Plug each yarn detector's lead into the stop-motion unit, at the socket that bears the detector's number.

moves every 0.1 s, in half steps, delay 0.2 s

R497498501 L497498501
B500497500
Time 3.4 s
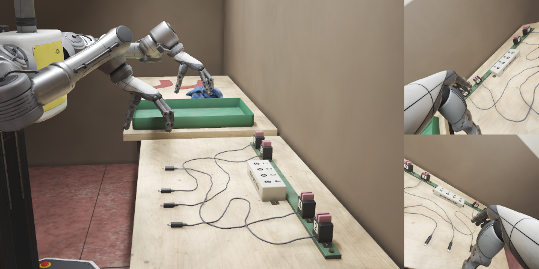C517 R463588565500600500599500488104t509490633i525612635m507613635r489613631e400554491 L492585672500600500401500512104t509510633i525388635m506387635r489387631e443557759

B500488500
B500475500
B500463499
B500454499
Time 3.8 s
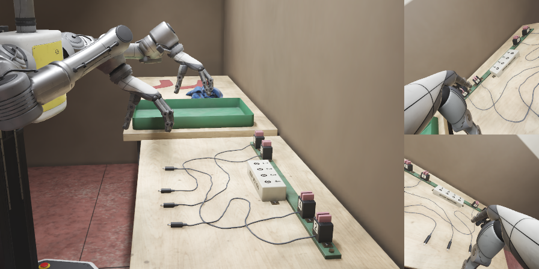C517 R463588563500600499599500488104t509490633i525612635m507613635r489613631e400554488 L492585670500600499401500512104t509510633i525388635m506387635r489387631e442557757

B500446499
B500441499
B500438499
B500436499
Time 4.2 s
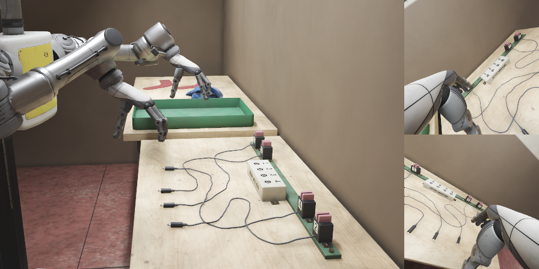C517 R460588539500600500599500488104t509490633i525612635m507613635r489613631e397554469 L489585647500600500401500512104t509510633i525388635m506387635r489387631e441557737

B500438499
B500443498
B500449498
B500458499
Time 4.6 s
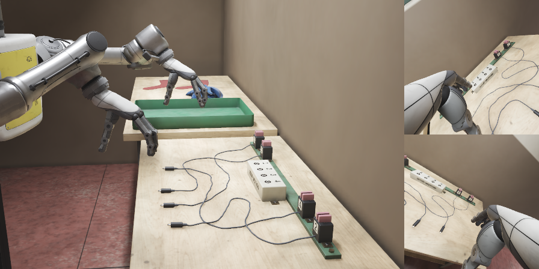C517 R456588512500600500599500488104t509490633i525612635m507613635r489613631e393554441 L486585619500600500401500512104t509510633i525388635m506387635r489387631e437557710

B500469500
B500481500
B500492500
hold
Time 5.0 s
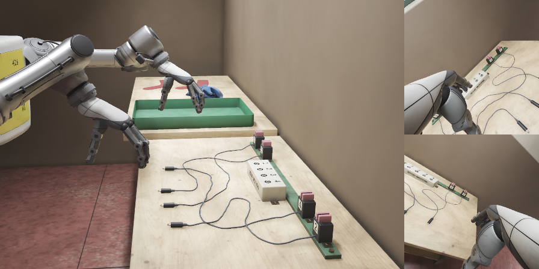C517 R454589494500600501599500487104t509490633i525612635m507613635r489613631e391554422 L484585602500600500401500513104t509510633i525388635m506387635r489387631e435557691

hold
hold
hold
hold
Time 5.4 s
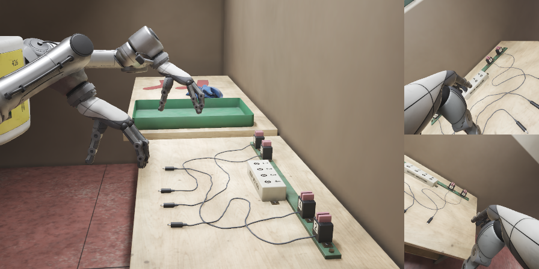C517 R454588495500600500599500487104t509490633i525612635m507613635r489613631e390554421 L484585602500600500401500513104t509510633i525388635m506387635r489387631e435557689

Li499500500m500507500r500502500
Li496500500m499528494r499521500
Li493500500m499554474r499555485
Li493500500m500555451r500563458
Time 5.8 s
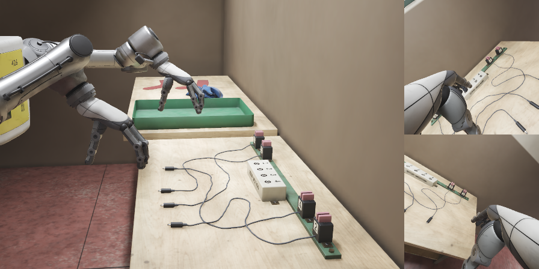C517 R454588494500600500599500487104t509490633i525612635m507613635r489613631e390554420 L484585601500600500401500513104t509510633i524387635m506392635r489388631e435557689

Lm501534457r501545444
Lm501511476r502516457
Lm501503492
Lm500501494r501500494
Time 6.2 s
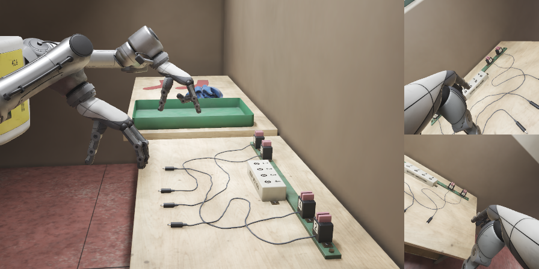C517 R454588494500600500599500487104t509490633i525612635m507613635r489613631e390554420 L484585601500600500401500513074t509510633i517388634m506452588r488456583e435557689

Lr500500498
Lt500497500i499505501
L499502491499506502500t501494501i500509502
L502506477497514503500t502491501i500512501
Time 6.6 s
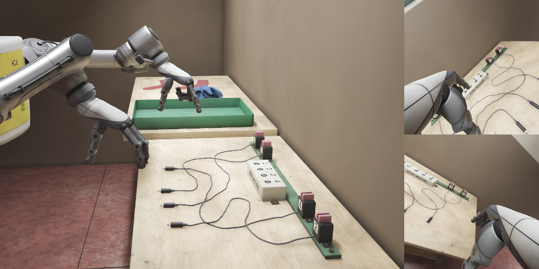C517 R454588494500600500599500487104t509490633i525612635m507613635r489613631e390554420 L484585601500600500401500513073t509510633i517388634m506453581r489457572e435557689

L505514462494524506500t502490500i500512500
L506520447493532508500t502489500i500511498
L509528433491534507500t502490498i500510495
L509536420490536509500t502490495i500510492
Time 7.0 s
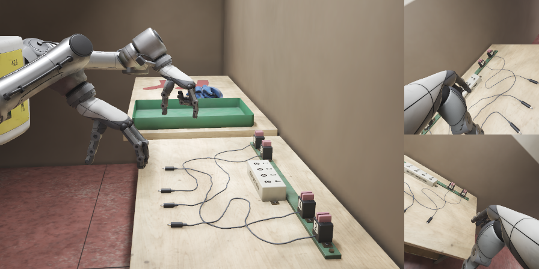C517 R454588494500600500599500487104t509490633i525612635m507613635r489613631e390554420 L484587596497600498403497523057t510501634i516401636m506453580r489457572e437559687

L509544414490536509500t503490491i500509490
L511548410491536507500t502490490i500509493
R497498501 L512550413489536507500t502490493i501509496
L511554415488536509500t502491497i501510499
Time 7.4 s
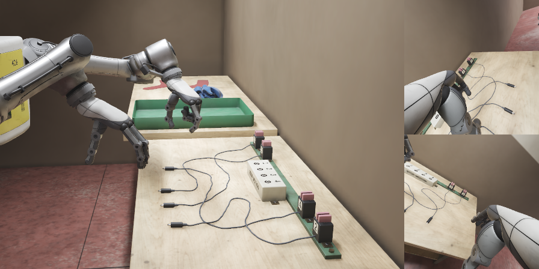C517 R454588494500600500599500487104t509490633i525612635m507613635r489613631e390554420 L487596577487599494415492552034t513485627i517417625m506453580r489457572e443566677

L511558417490536509500t501493499i500505500
L510560419491536507500i501504500
L511564423489536507500t500497500i500502500
L510568425489536507500t500496500
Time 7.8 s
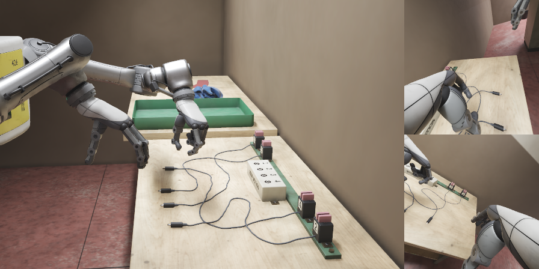C517 R454588494500600500599500487104t509490633i525612635m507613635r489613631e390554420 L489608558478597492433491574019t515475622i517426624m506453580r489457572e448574663

L510570431491536507500t500498499i501507498m500500499r500500499
L507572439491536507500t500499500i500501500m500499500
L505572451490536509500t500498500i500502500
L505568462491536507500i499498501m500500501
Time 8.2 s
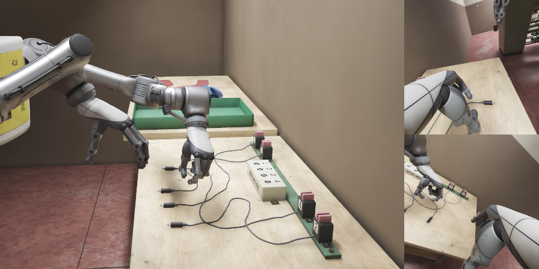C517 R454588494500600500599500487104t509490633i525612635m507613635r489613631e390554420 L491621544470595493453492588015t516472622i518428623m506453580r489457572e452581647

L505558474491536507500t500499500
L504548484491534507500i500499500
L501536492492528506500
L499526497494522504500
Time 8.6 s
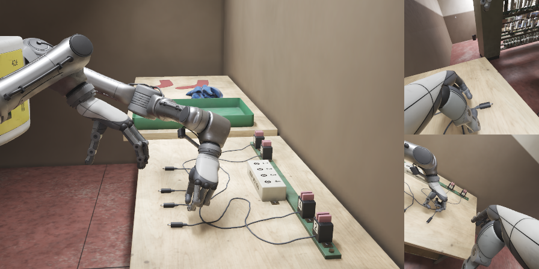C517 R454588494500600500599500487104t509490633i525612635m507613635r489613631e390554420 L492637534462592496480496598013t516470622i518429624m507453580r489457571e453586629

L497514501497512501500
L497504501
Lr500500501
L499498504500500500500
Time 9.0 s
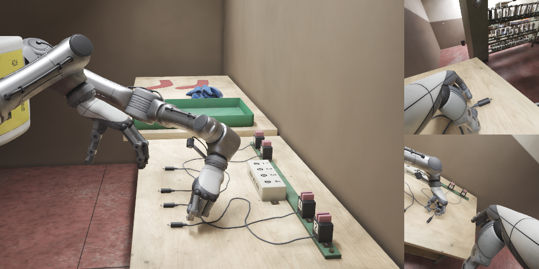C517 R454588494500600500599500487104t509490633i525612635m507613635r489613631e390554420 L493643533458591499497500600013t516470622i518428624m507453580r489457571e453586619

hold
hold
hold
hold
L497496503
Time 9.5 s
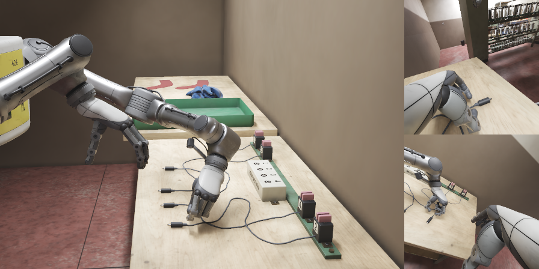C517 R454588494500600500599500487104t509490633i525612635m507613635r489613631e390554420 L493643533458591499497500600013t516470622i518428624m507453580r489457572e453586618

L494494504
hold
hold
L496498501
L482502498
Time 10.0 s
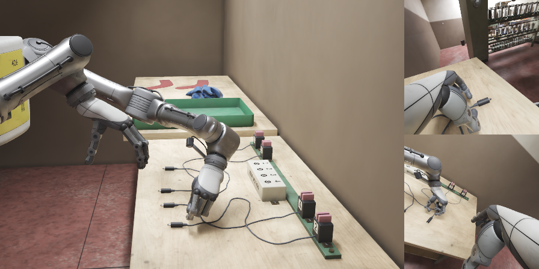C517 R454588494500600500599500487104t509490633i525612635m507613635r489613631e390554420 L492643533458591499497500600013t516470622i518428624m507453580r489457572e453586619

L469508493
L467514492
L472516494
L480520497
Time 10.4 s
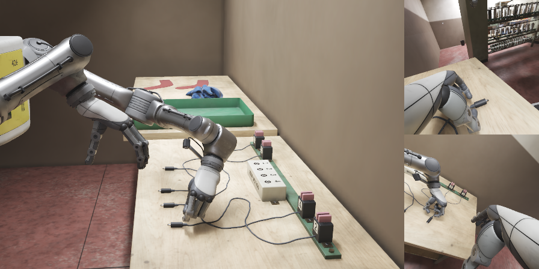C517 R454588494500600500599500487104t509490633i525612635m507613635r489613631e390554420 L489644532458591499497500600013t516470622i518428624m507453580r489457572e452588621

L487518500t500499500i500502500
L491516501t501495500i501505500
L496512501t501492500i501508500
L497506501t501495500i501505500
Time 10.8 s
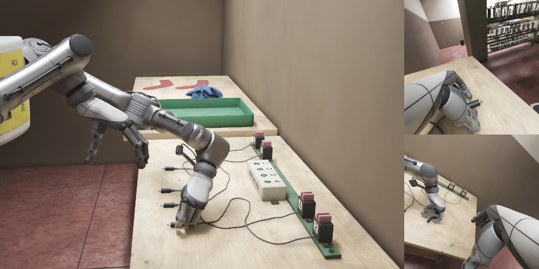C517 R454588494500600500599500487104t509490633i525612635m507613635r489613631e390554420 L485648531458591499497500600013t516470622i518428624m507453580r489457572e450592622

Lt501496500i500505500
Lt501496500i500504500
Lt500495499i500505498m500500499r500500499
Lt502484494i503515492m500500497r500500497
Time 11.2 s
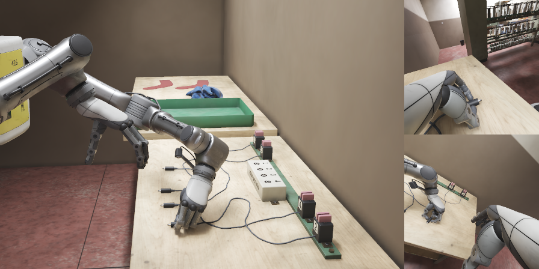C517 R454588494500600500599500487104t509490633i525612635m507613635r489613631e390554420 L484650531458591499497500600004t517464622i519435623m507453580r489457572e450593621

Lt503475488i505524485m500500496
L497498503t503473487i505525483r500500497
L497486503501500498500t503473487i505526483m500500497r500500497e505488504
L500470506500500494500t503475489i505524486m500500497r500500497
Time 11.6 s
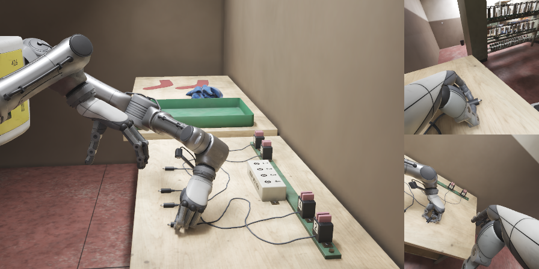C517 R454588494500600500599500487104t509490633i525612635m507613635r489613631e390554420 L484650531458591499497500600000t518462621i520437622m507453578r489457569e450593621

L502450513502496482500t502480492i504519489m500500497r500500497
L504438525506494472500t501485495i503514493m500500497r500499497
L512432543507494469500t501487496i503512494m500500497r500499497
L521434559508494467500t501485494i503515492m500500497r500499497
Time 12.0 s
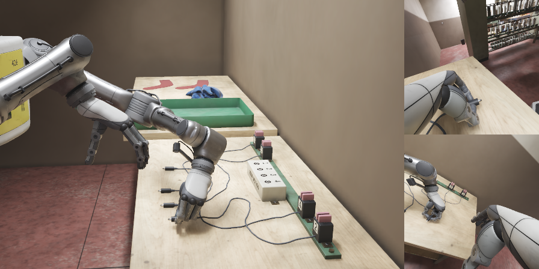C517 R454588494500600500599500487104t509490633i525612635m507613635r489613631e390554420 L485645532464593500496499600000t518461621i519437623m507453574r489457566e451590627

L529442572506492466500t501482493i502517491m500500497r500499497
L535452580506492466500t502480491i502519489m500499497
L540462584508492467500t502478490i504520488r500499498
L542470585508494467500t502476489i504522487m500499499r500498499
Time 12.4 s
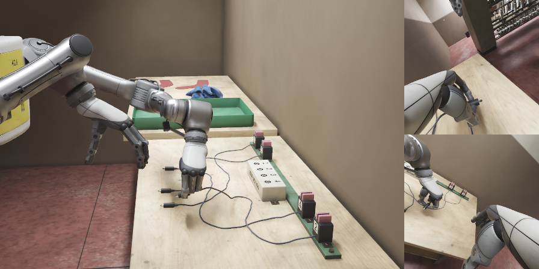C517 R454588494500600500599500487104t509490633i525612635m507613635r489613631e390554420 L491631544489599503489495599000t518462622i519437623m507453570r489455562e452582644

L544478586508494467500t502477490i504522487m500499499
L546484585508492467500t502477490
L551488584508492465500t502478490
L553492585508494465500t502478490i504521487
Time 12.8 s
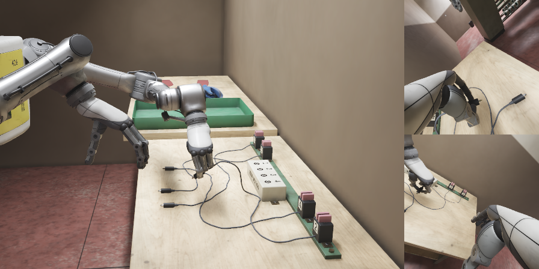C517 R454588494500600500599500487104t509490633i525612635m507613635r489613631e390554420 L501624563515599509483494598000t518461621i520437623m507452568r489453560e449578660

L554496581508494465500t502478490i504521488
L556498580508492465500t502478490
L562502577508492465500t502478490i504521487
L564506572508492465500t502478490
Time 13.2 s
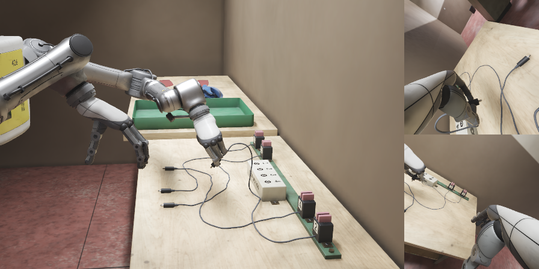C517 R454588494500600500599500487104t509490633i525612635m507613635r489613631e390554420 L514622581539591516476494597001t518461621i520437623m507451567r489453560e443578671

L566510566508492465500t502478490
L568512560506492464500t502477490
L563512548506494464500t502477490i505522487
L559512538509494463500t502477490
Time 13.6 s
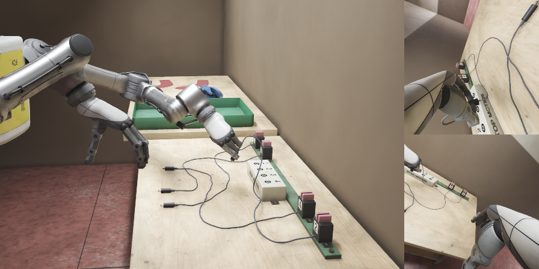C517 R454588494500600500599500487104t509490633i525612635m507613635r489613631e390554420 L530623598560576524468495595001t518461621i519437623m507451567r489453560e437583677

L550512526509492463500t502477490
L541512517506492464500t502477489
L533510510504494470500t502477490
L521510506506496479500t502478490i505521488
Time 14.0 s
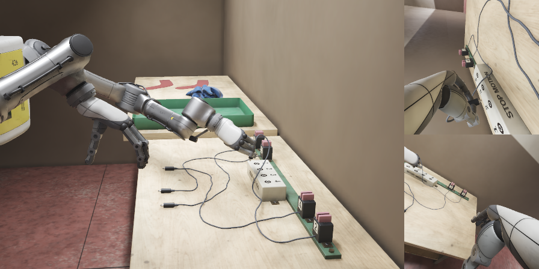C517 R454588494500600500599500487104t509490633i525612635m507613635r489613631e390554420 L544624607576557531463499593001t518461621i519437623m507451567r489453560e433594674

L510506501502498488500t502477490i505522487
Lt501479491i504520489
Lt501485494i503515492r500500499
Lt500490497i502510496m500499499
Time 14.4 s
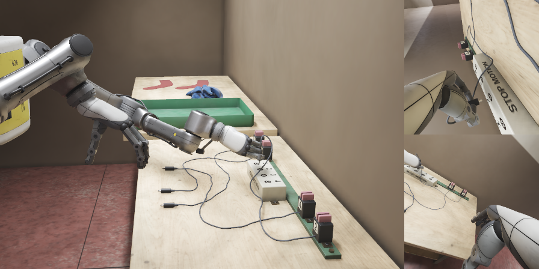C517 R454588494500600500599500487104t509490633i525612635m507613635r489613631e390554420 L550626608583543535460502592001t518461621i519437623m507451567r489453560e430604667

Lt500490497
Lt500490496
Lt500490496i501510495m500501501r500500501
Lt500491496i501509495
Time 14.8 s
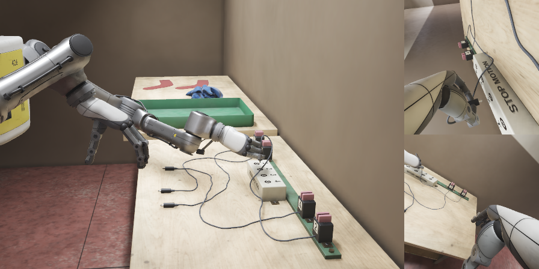C517 R454588494500600500599500487104t509490633i525612635m507613635r489613631e390554420 L550626609583543535460503592002t518462622i519437623m507451567r489453559e430605667

Lt500491497
Lt500491497i502509496
Lt500490497
L498498499t500489496i502510495
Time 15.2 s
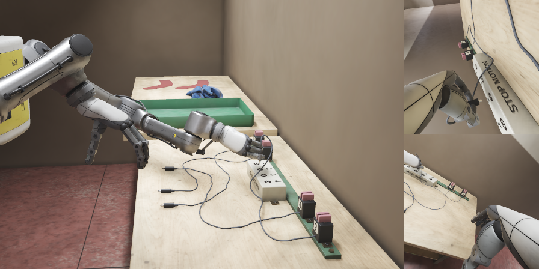C517 R454588494500600500599500487104t509490633i525612635m507613635r489613631e390554420 L550626608583543535460503592002t518462622i519437623m507452567r489453560e430605667

Lt500489496
Lt500490496
Lt500490496
Lt500490496
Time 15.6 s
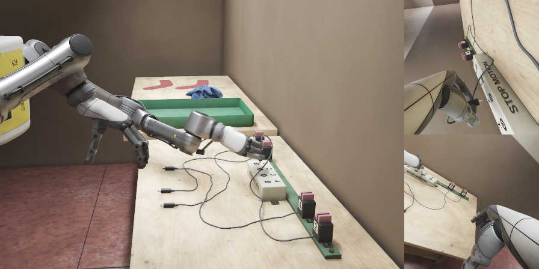C517 R454588494500600500599500487104t509490633i525612635m507613635r489613631e390554420 L550626608583543535460503592002t518462622i519437623m507452567r489453560e430605667

L500502500t500489496
L500512500t500489496
L500518500t500489496
L499520502t500489496
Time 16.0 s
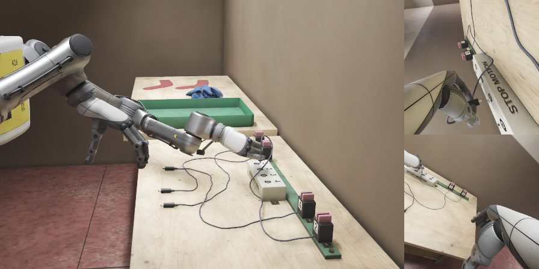C517 R454588494500600500599500487104t509490633i525612635m507613635r489613631e390554420 L550627608583542535460503592001t518462622i519437623m507452567r489453560e430605667

L497518501t500489496
L497516501t500489496
L497512501t500488496i502512495
L498506499t500487495i502512494
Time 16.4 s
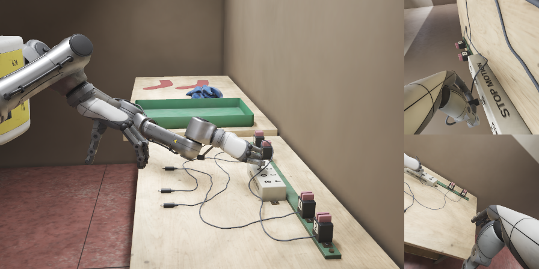C517 R454588494500600500599500487104t509490633i525612635m507613635r489613631e390554420 L550631608583543535460503592001t518462622i519437623m507452568r489453560e429607665

L499506502t501484494i503515492
L499508502t501481492i504517490
L499510502t501478491i504520489
L499512502t502476489i505522487
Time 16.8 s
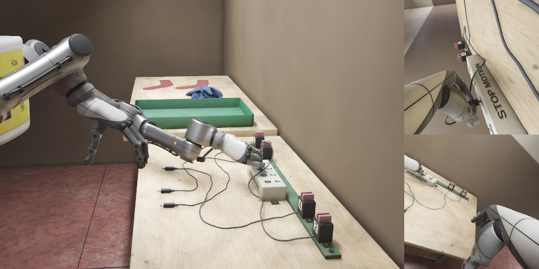C517 R454588494500600500599500487104t509490633i525612635m507613635r489613631e390554420 L550633608583542535460503592001t518462621i519437623m507452568r489453560e428609664

L499516502t502473488i505524485
L499516502t502472487i505525484
L499520502t502472487
L499524502t502472487i505525484e499508491
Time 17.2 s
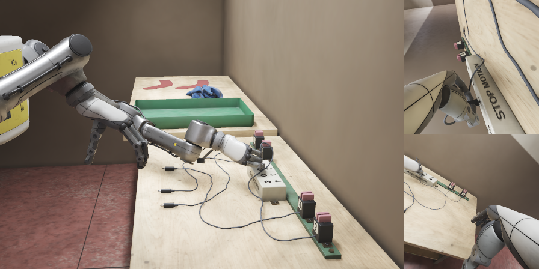C517 R453588494500600500599500487104t509490633i525612635m507613635r489613631e390554420 L550633608584542535460503592001t518462621i519438622m507452568r489453560e428609663

Lt503472487i505525483e498508493
L499516502t503471487
Lt503471487
Lt503471487
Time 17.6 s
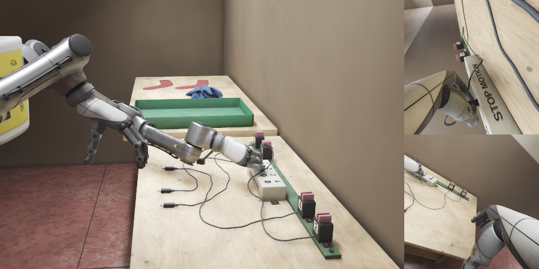C517 R453588494500600500599500487104t509490633i525612635m507613635r489613631e390555420 L550635608584542535460503592001t518462621i519439622m507452568r489453560e428610663

Lt503471487
L499512502t503471487
L499504502t503471487
L499498502t503471487
L498496499t503471487
L498494499t503471487
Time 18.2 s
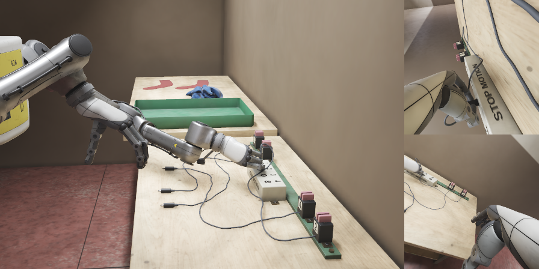C517 R454588494500600500599500487104t509490633i525612635m507613635r489613631e390555420 L550634608583542535460503592001t518462621i519438622m507452568r489453560e428609663

Lt503471486
Lt503472486
Lt503472486
Lt503472486
L498496499t501485495i502514493
L498500499t500500501i500501500
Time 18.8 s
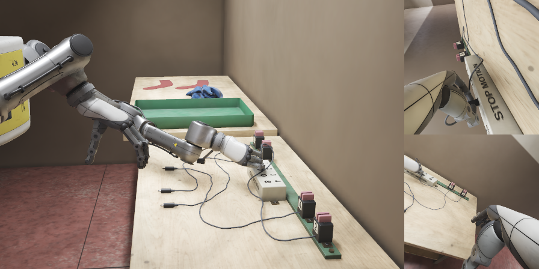C517 R454588494500600500599500487104t509490633i525612635m507613635r489613631e390554420 L550634608583543535460503592001t518462621i519438622m507452568r489453560e428609664

Lt500501500i500499500
L497500501
L496500501t500500499i500500499
L488496498i500499499
L478490496499500504500t500502499i500497499
L470484496497502514500t500503500i500496500m500500501
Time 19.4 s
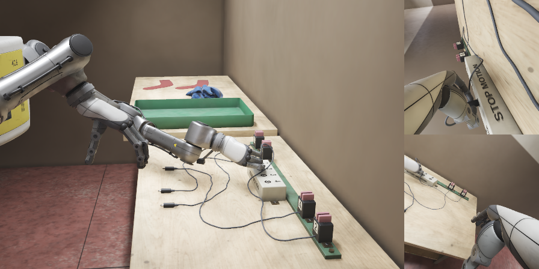C517 R454588494500600500599500487104t509490633i525612635m507613635r489613631e390554420 L550634608583543535460503592004t517465622i519436623m507452568r489453560e428609663

L461480497496504524500t499504500i499495501m500501506r500502505
L451478501493506531500t499504501i499495502m500502508
L440478508492508535500i499496501m500502508r500501506
L430478517493508538500m500500506r500501506
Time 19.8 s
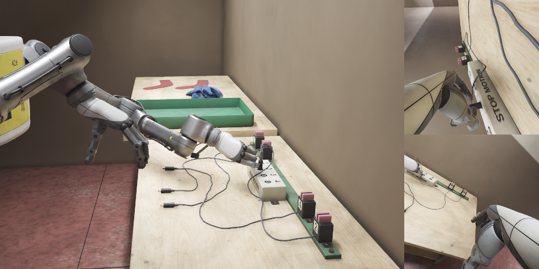C517 R454588494500600500599500487104t509490633i525612635m507613635r489613631e390554420 L544632607580551533461501592008t517467621i519433622m507452569r489454561e429603670

L427482527493508538500m500499504r500501505e503406563
L427486531492508540500m500500502r500502504e496406560
L429488538492508540500m500500502r500501502
L430492541492508540500
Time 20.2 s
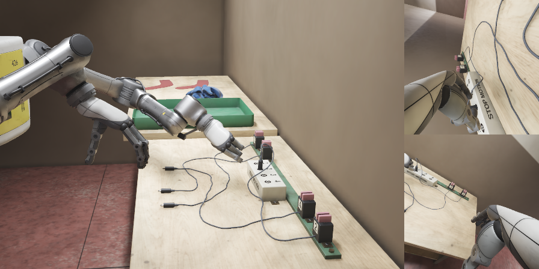C517 R454588494500600500599500487104t509490633i525612635m507613635r489613631e390554420 L529629610565571526467496594012t516470622i518429623m507453578r489456569e429586684

L433496546492508540500
L434498547492508540500
L436502547490508539500
L436506547490508539500
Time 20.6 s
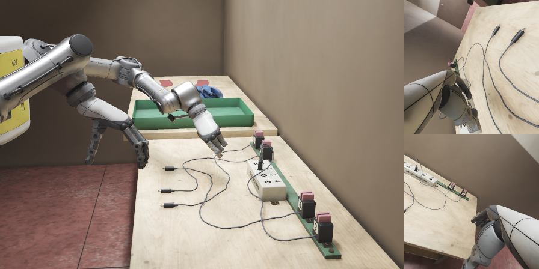C517 R454588494500600500599500487104t509490633i525612635m507613635r489613631e390554420 L515628617547586519473493596013t516470622i518428623m507453580r489457571e426568696

L439510546492508540500
L441516547492508540500
L446518544493508538500
L452522538493508538500
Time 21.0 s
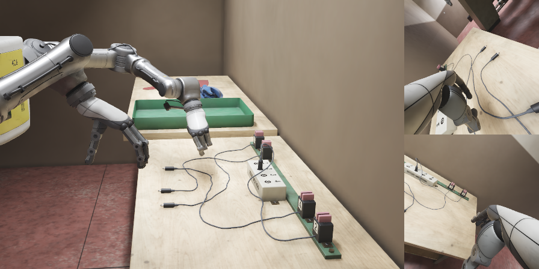C517 R454588494500600500599500487104t509490633i525612635m507613635r489613631e390554420 L498631628518598510482493598013t516470622i518428623m507453580r489457571e421557701

L459524530493508538500
L466526524492508540500
L472526518493508538500
L479526512493508538500
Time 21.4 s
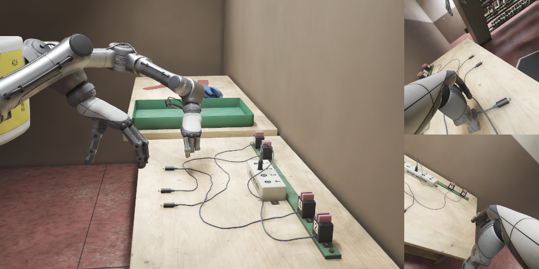C517 R454588494500600500599500487104t509490633i525612635m507613635r489613631e390554420 L487636636491600504490495599013t516470622i518428623m507453580r489457571e420558702

L485524507494506534500
L490518503497504527500
L493512502498504516500
hold
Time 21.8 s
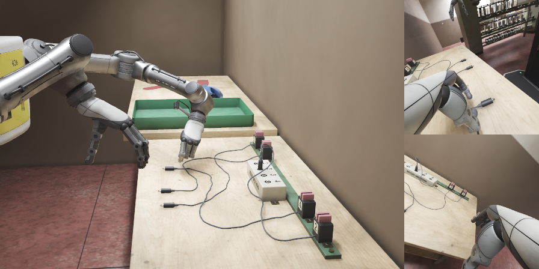C517 R454588494500600500599500487104t509490633i525612635m507613635r489613631e390554420 L481641639465594500497499600013t516470622i518428623m507453580r489457571e426565696

hold
hold
hold
hold
